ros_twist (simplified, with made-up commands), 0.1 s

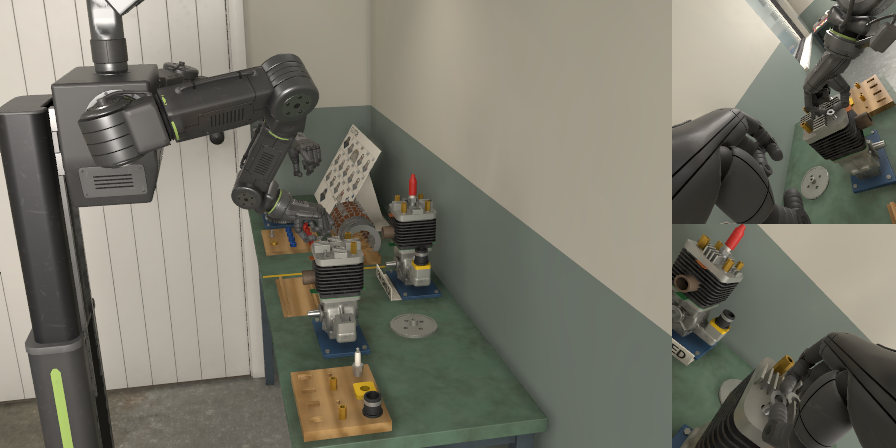R 452 33 225, 34 0 -94, 94 -1 34, 4, tips 15 26 91, 15 49 92, 5 38 54, -9 35 48, -18 34 44. L 447 228 313, 12 -29 -95, -35 88 -31, 18, tips 14 -18 90, 14 -60 91, 5 -36 62, -8 -34 55, -18 -32 50. Base. Camera 230 -1392 776, 17 93 -34, 98 -18 -2

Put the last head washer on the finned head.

right_twist: {linear: {x: 0.003, y: 0.002, z: -0.007}, angular: {x: 0.00, y: 0.00, z: 0.00}}
right_gripper: {position: 0.000}
right_thumb: {thumb_x: 0.000, thumb_y: 0.000, thumb_z: 0.000}
right_index: {index_x: 0.000, index_y: 0.000, index_z: 0.000}
right_middle: {middle_x: 0.000, middle_y: 0.000, middle_z: 0.000}
right_ring: {ring_x: 0.000, ring_y: 0.000, ring_z: 0.000}
right_little: {little_x: 0.000, little_y: 0.000, little_z: 0.000}
left_twist: {linear: {x: 0.000, y: 0.000, z: 0.000}, angular: {x: 0.00, y: 0.00, z: 0.00}}
left_gripper: {position: 0.018}
left_thumb: {thumb_x: 0.000, thumb_y: 0.000, thumb_z: 0.000}
left_index: {index_x: 0.000, index_y: 0.000, index_z: 0.000}
left_middle: {middle_x: 0.000, middle_y: 0.000, middle_z: 0.000}
left_ring: {ring_x: 0.000, ring_y: 0.000, ring_z: 0.000}
left_little: {little_x: 0.000, little_y: 0.000, little_z: 0.000}
cmd_vel: {linear: {x: 0.000, y: 0.000}, angular: {z: 0.00}}
